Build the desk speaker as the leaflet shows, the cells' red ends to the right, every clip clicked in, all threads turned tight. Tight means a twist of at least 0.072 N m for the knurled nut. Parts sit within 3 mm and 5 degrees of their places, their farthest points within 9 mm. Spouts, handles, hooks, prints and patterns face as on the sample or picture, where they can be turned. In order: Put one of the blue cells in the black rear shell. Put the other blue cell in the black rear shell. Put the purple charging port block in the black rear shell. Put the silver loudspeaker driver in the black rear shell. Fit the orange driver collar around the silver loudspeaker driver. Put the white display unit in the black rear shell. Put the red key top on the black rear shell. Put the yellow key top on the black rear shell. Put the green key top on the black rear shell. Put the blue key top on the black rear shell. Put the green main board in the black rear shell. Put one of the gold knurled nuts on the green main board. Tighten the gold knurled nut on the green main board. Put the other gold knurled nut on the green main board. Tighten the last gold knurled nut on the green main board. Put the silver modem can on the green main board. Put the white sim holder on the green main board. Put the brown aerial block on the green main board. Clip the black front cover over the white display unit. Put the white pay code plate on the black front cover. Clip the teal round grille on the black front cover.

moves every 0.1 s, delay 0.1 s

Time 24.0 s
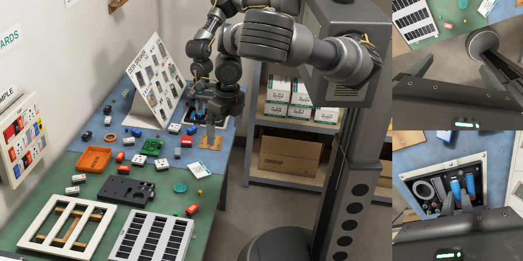C534 R512753654500600500402500521017e535643695 L527681511500600500568500574110e540584458

R500512500
R500512500
R501513500
R501513501
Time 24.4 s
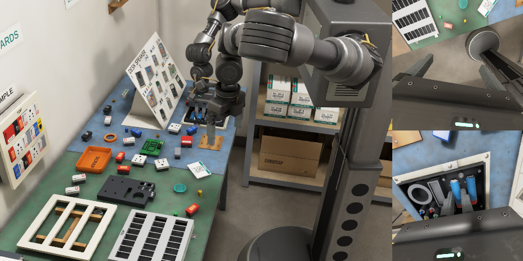C534 R511757653499600500402500521017e535646693 L527681510500600500568500574110e540584458

R501512501
hold
hold
hold
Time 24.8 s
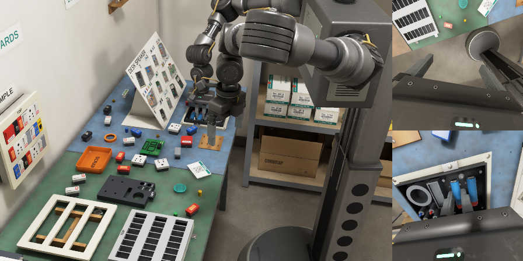C534 R512758653499600500402499521017e535647693 L527681510500600500568500574110e540584458

R501505501500499499510
R501500501500499499507
R501494501
R500483500500500500509
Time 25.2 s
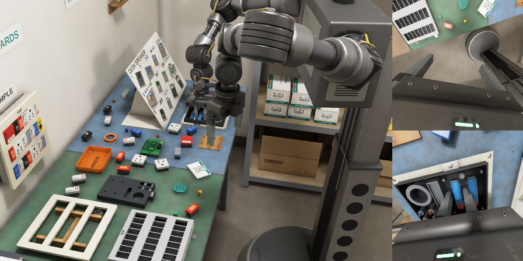C534 R512758653500600500402500520027e535647693 L527682511500600500568500574110e540584458

R500471500500502501500e499480506
R499460500500505500500
R495451502500509500500
R491446505500512500500
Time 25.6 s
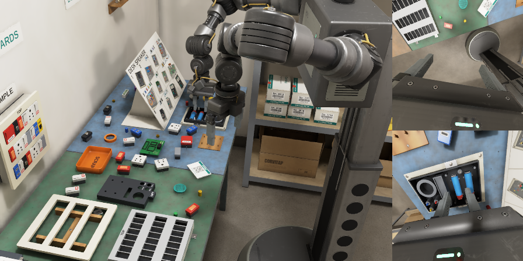C534 R511746653500600500403500525036e535640695 L527681511500600500568500574110e540583458

R486445508500514500500
R483444510500515499500
R481444510500514499500
R481444509500514500500e503466503
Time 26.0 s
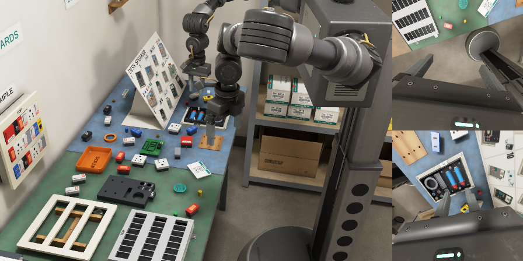C534 R506724657500600500410500543036e537627700 L527681511500600500568500574110e540584458

R480446509500515500500e502460500
R480446510500516500500e501458496
R481448509500517499500e501457493
R483451509500517499500e502461493
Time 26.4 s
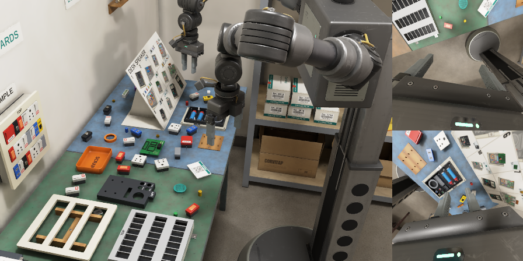C534 R498702660500600499421500561036e538612701 L527681511500600500568500574110e540584458

R487460507501514500500e502470493
R490470505501511500500e502479495
R493482503500507500500e501484495
R496491503e501488496
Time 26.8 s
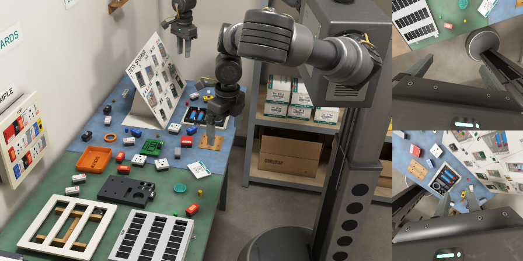C534 R493687663500600500433500574036e539600698 L527681511500600500568500574110e540584458

R499497502500501500500
R500499500
hold
hold
R500500500
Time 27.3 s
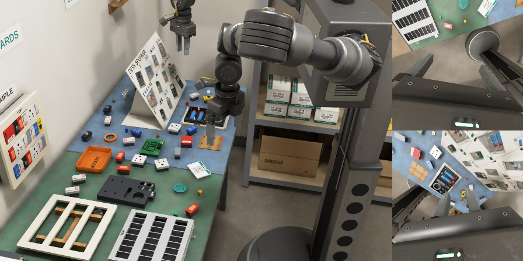C534 R492686663500600500434500576036e539597697 L527681511500600500568500574110e540584458

hold
B506500497
B516500492
B527500486
B538499481
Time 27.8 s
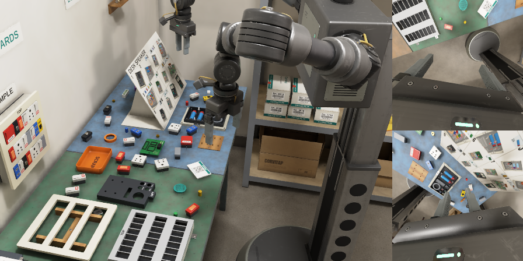C534 R491685664499600500435500576036e537597698 L525681511500600500568500573110e536584458

B547499476
R497503502 B554499473
B560498471
B564498468
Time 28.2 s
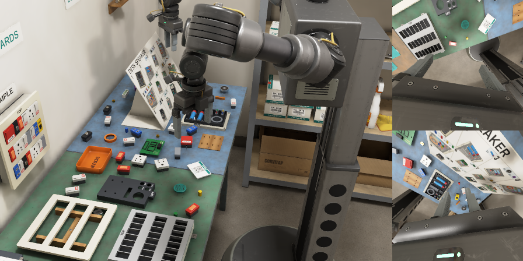C534 R477686674500600500440500580036e527597705 L500681519500600500573500568110e509584465

B567498467
R499500501 L499500501 B566498468
B562498469
B559498471
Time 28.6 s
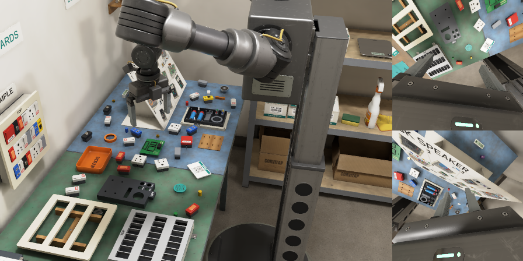C534 R460686690500600500449500586036e512597715 L467681533500600500580500561110e471584479

B553499474
B545499478
B534499483
R502499498 B525499487
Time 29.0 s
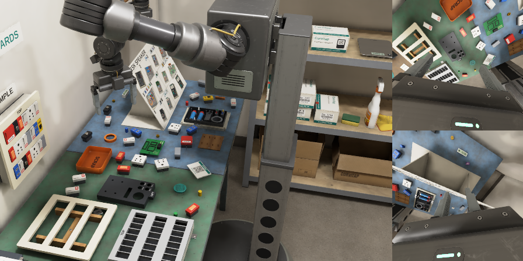C534 R446686704500600500456500590036e501597725 L441682548501600500584499554110e440584493

B514500494
hold
hold
hold
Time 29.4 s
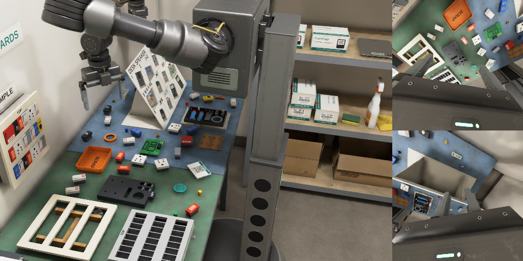C534 R442687709500600500458500591036e497597728 L433682552501600500585499552110e432584497

hold
hold
L498501501
hold
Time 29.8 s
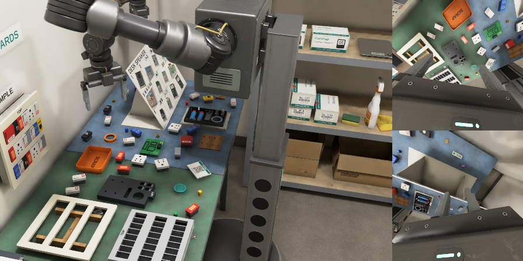C534 R443686708500600500458500591036e497597728 L434681552500600500585500552110e432584497

hold
hold
hold
hold
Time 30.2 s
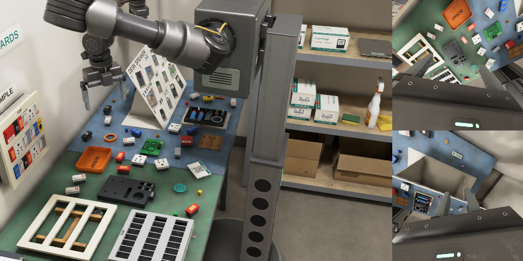C534 R443686708500600500458500591036e497597728 L434681552500600500585500552110e432584497

R497503501
R494508501
R487521500500502500500
R481534499500505500500
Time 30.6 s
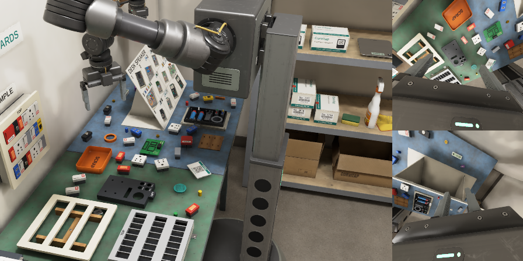C534 R442687709500600500458500591036e496597728 L434681552500600500585500552110e432584497

R477546496500506500500
R478552494500505500500
R485556497500504500500
R493558503500503501500
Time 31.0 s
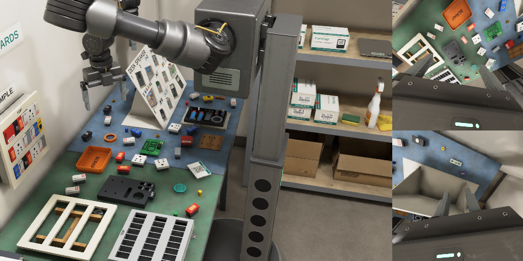C534 R434704707500600500464500593036e487608723 L434681552500600500585500552110e432584497

R501559510500502501500
R505559515500502501500
R505558516500503501500
R505556515501504501500e497536495
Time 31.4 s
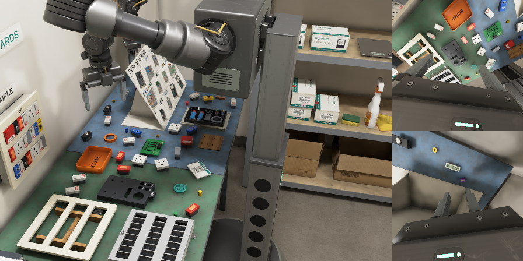C534 R433727710500600500467501594036e483624721 L434681552500600500585500552110e432584497

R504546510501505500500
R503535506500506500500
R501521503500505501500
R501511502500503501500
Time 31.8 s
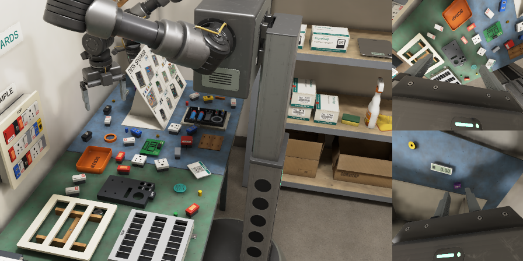C534 R434746714501600500474500596036e482636719 L434681552500600500585500552110e432584497

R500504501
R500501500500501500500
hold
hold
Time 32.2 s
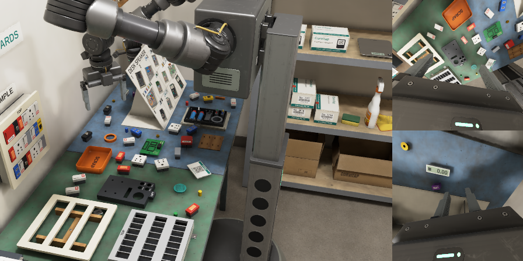C534 R434749715500600500476500597036e482639718 L434681552500600500585500552110e432584497

R499500493500501499494
R499500485500502499500
R498501473501504497500
R497501466501506496500
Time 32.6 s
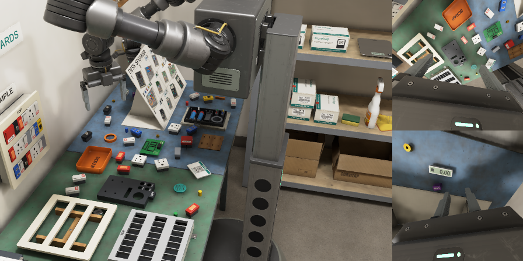C534 R434749712501600500478500598030e481639717 L434681552500600500585500552110e432584497

R497501469501505497500
R499502479500503498500
R500505490500502499500
R501508497
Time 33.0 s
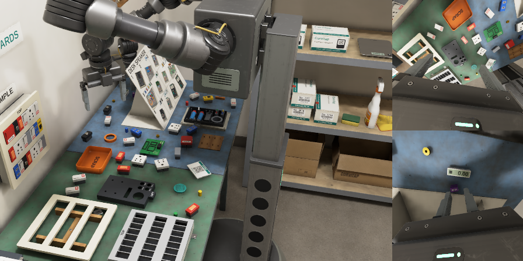C534 R433749701505600501484500599030e476641712 L434682552500600500585500552110e432584497

R501512501
R501515501
R501514500
R500510499
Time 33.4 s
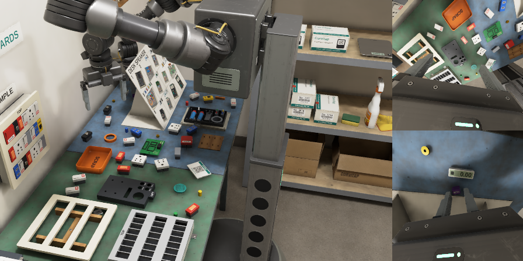C534 R433754701505600501485500599030e476644710 L434681552500600500585500552110e432584497

hold
hold
R501500500
R501500500500500500470
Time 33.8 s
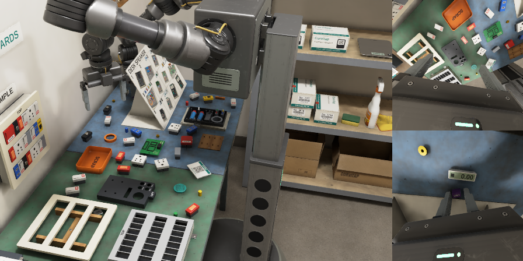C534 R433756700505600501485500599030e475646709 L434681552500600500585500552110e432584497

hold
hold
hold
hold
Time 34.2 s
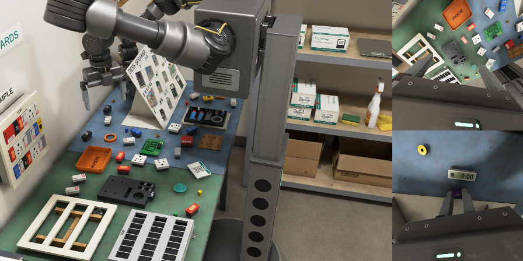C534 R433756700505600501485500599019e476646709 L434681552500600500585500552110e432584497

hold
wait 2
R500494500
R500487500500501500500
R499481500500506500500
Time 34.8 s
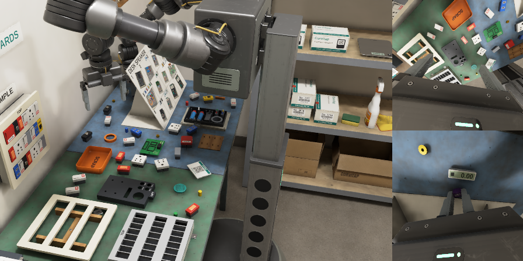C534 R433755700505600501485500599019e476646709 L434681552500600500585500552110e432584497

R499478500500513501500
R499477500501518501500
R499477499501520501500
R499477498501520500500
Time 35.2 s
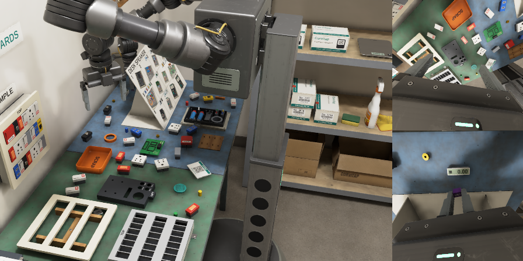C534 R433746700504600501503499600019e477641713 L434681552500600500585500552110e432584497

R499477499500520500500
R498476497500520500500
R498475497500520501500
R497475495501520501500
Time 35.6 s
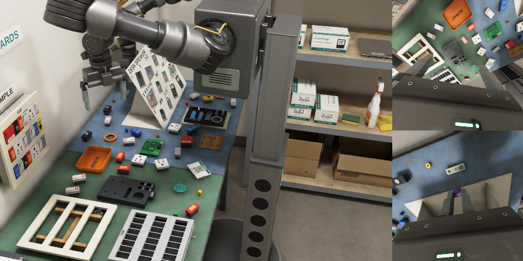C534 R432737699504600500531499595019e479636716 L434681552500600500585500552110e432584497

R496474493501520501500e500485502
R493471488500520500500
R490468484500519500500
R487462479500519500500e489475490
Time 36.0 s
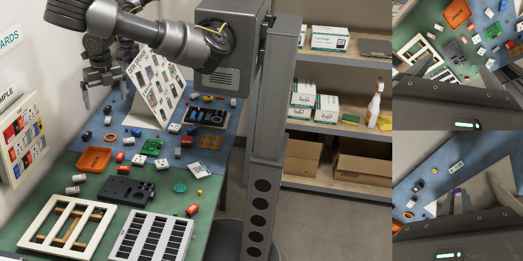C534 R430726696502600500555499583019e479631717 L434681552500600500585500552110e432584497

R487456477500520500500e488464487
R489451478500520500500e491458489
R492450481500520501500e495457490
R496452483500521501500e497459490
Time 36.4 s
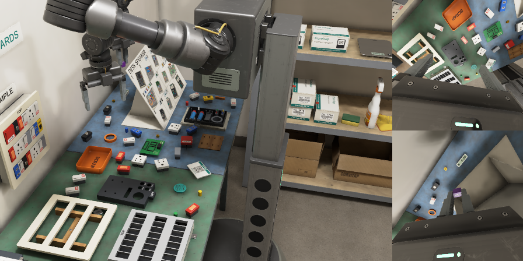C534 R425709688502600500575499566019e475619713 L434681552500600500585500552110e432584497

R498456485500521500500e499461490
R501461486500520500500e501468492
R502463488500519500500e503469493
R503469489500517500500e504475495
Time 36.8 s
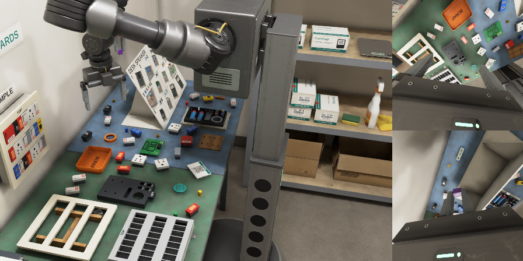C534 R425692682500600500591500542019e475603710 L434681552500600500585500552110e432584497

R504476491500514500500e504478495
R504485494500509500500e504484497
R503491497499505500500e503488498
hold
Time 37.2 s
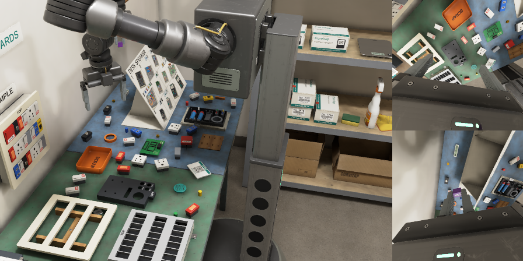C534 R426683679500600500597500526019e477594708 L434681552500600500585500552110e432584497

hold
hold
hold
B500500499
B496500493
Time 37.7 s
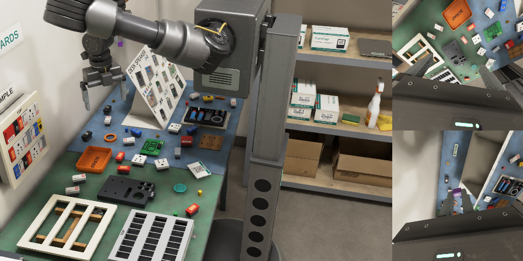C534 R426683679500600499597500525019e477593708 L434681552500600500585500552110e432584497

B489500480
R502499501 B481501465
L504498502 B475501452
R506498503 B469502443
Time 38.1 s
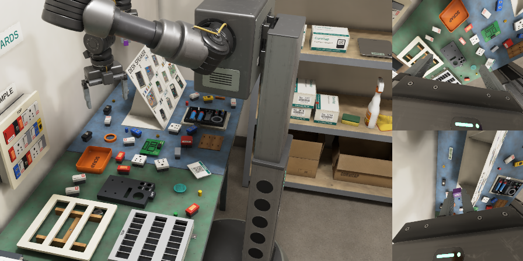C534 R435683684501600499598499520019e488593710 L435682557501600500588499547110e431584503

B464502435
B462502431
L500500499 B461503428
B461503426
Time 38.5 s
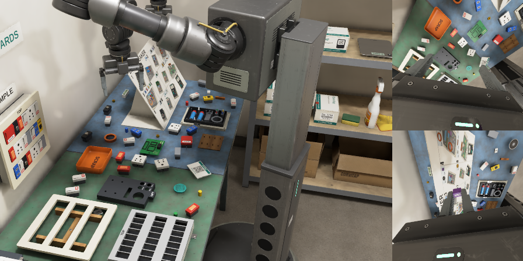C534 R471683699500600499600500500019e527593714 L447681574500600500596500529110e431584521

B462502431
B466502438
B470502445
B476501455
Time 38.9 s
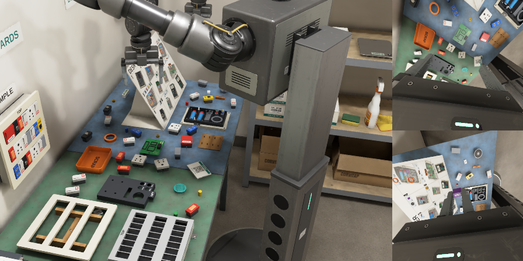C534 R512683706499600499598500480019e570593709 L462681589500600500600500509110e435584541

L498501499 B483501470
R496500500 B490500482
R496501500 L496501500
R496501500 L497501500
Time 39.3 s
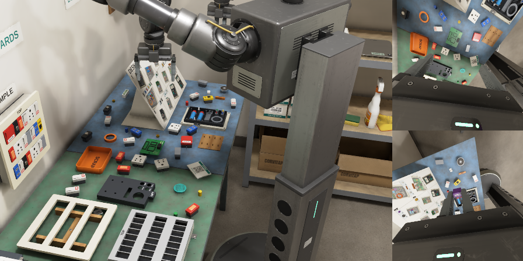C534 R532683706499600499595501470019e590593704 L471681595500600500600500498110e439584550

hold
hold
hold
hold
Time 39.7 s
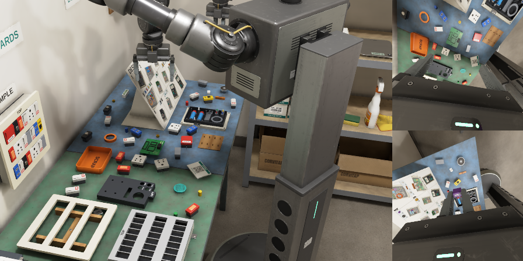C534 R530683706500600499595500470019e589593703 L469682595501600500600499498110e439584550

hold
hold
hold
R499504496500503500500 L496505501
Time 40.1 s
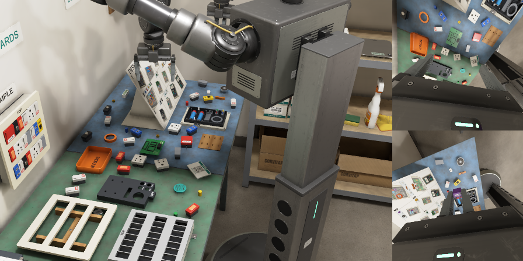C534 R531683706500600499595500470019e590593703 L470681595500600500600500498110e439584550

R499509492500508500500 L492510503500499500460
R498516486500513500500 L483521506500498500460
R496520483500518501500 L475530510500498500460
R495523480500520501500 L468538512500497500500
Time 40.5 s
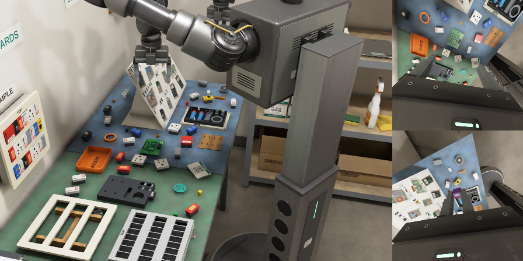C534 R531686703500600499592500461019e589596704 L467685596500600500600500500092e437587550

R495524480500521501500 L465542513500497500500e489540505
R496524479500521501500 L465544513501497501500e490541504
R497524479500521501500 L466543513501497501500
R496526476499521501500 L465543513
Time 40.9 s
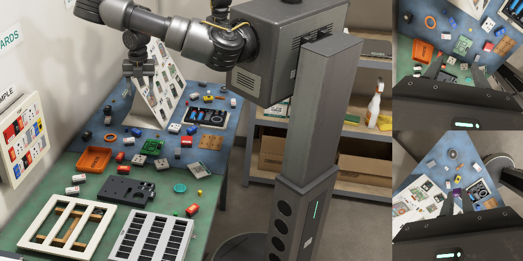C534 R529696695498600500577501436019e586603705 L454701601501600499600499503066e433602552

R496528475499521500500 L465542514500498500500
R495531473499521500500 L464543514500498501500e498536510
R494533472500521501500 L464543514501497501500e500539510
R494535470500521501500 L464544514e502536514
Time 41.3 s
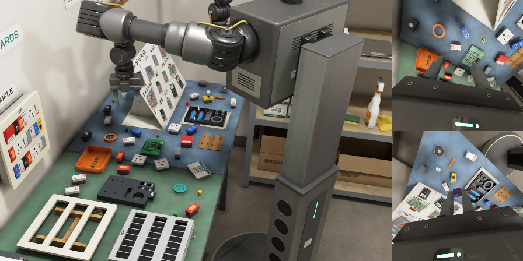C534 R527706686498600500556501417019e581612704 L440718606501600499600499507066e432615556

R495535469499522501500 L465544514501498500500e506533519
R495535469499522501500 L468543513501498501500e508532521
R495536470499521501500 L472542512500497501500e511533522
R495536471500521501500 L480535509e510530519
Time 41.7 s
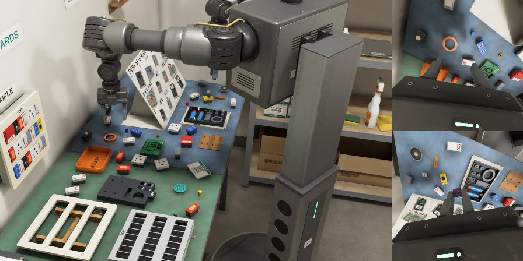C534 R525720674497600500529501404019e574624702 L426736611501600500600499510066e434629563

R495535473500521501500 L488528506501498500500e508523514
R496535478499521501500 L495518503
R497534483499521501500 L498510501501499501500
R499531490499518501500e497526492
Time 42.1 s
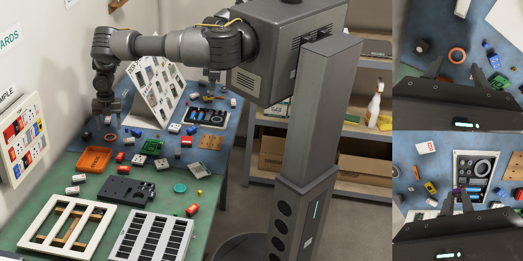C534 R523735663496600501501501400019e568637696 L420748613501600500599499513066e437638569

R500525495500514501500e499520494
R500517498500509501500e500513496
R500510499e500507498
L500500500
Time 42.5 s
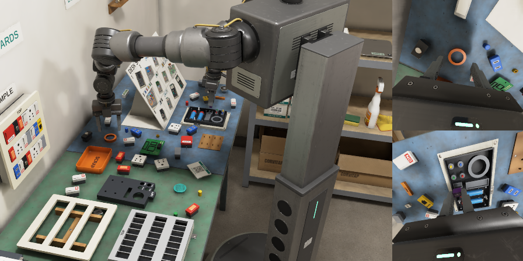C534 R523745660495600501480500402019e567646694 L420749613500600500599500513066e437639569

R500502500500500500500
hold
hold
hold
R501505499
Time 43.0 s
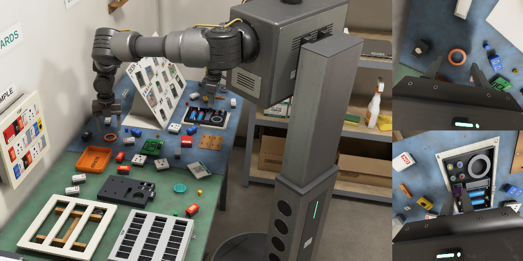C534 R523746660495600501479500402019e567647693 L420749613500600500599500513066e437639569

R501510499
R501514499
R500513500
R500511500
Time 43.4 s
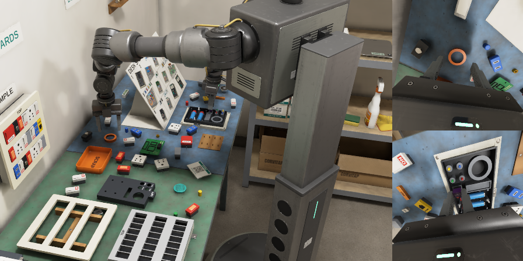C534 R523750660495600501479500402019e567649693 L420749613500600500599500513066e437639569

R500507500
hold
hold
R500501499500500500510
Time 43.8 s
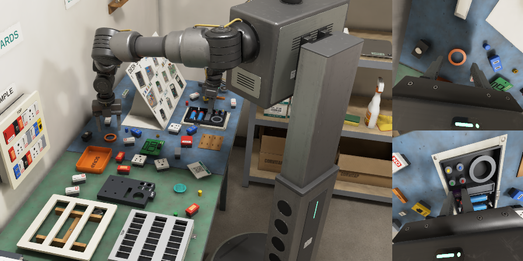C534 R523753660495600501479500402019e567652692 L420749613500600500599500513066e437639569

R500501499500500500505
hold
hold
hold
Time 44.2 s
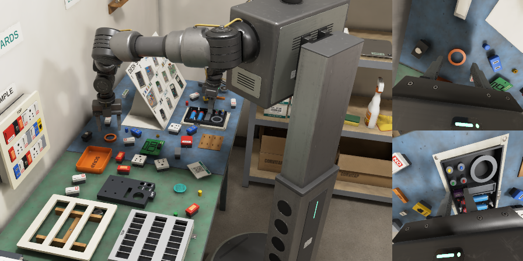C534 R523753660495600501479500402024e567652692 L420749614500600500599500513066e437639569

hold
R500498500
R500493500
R500486500499501500500
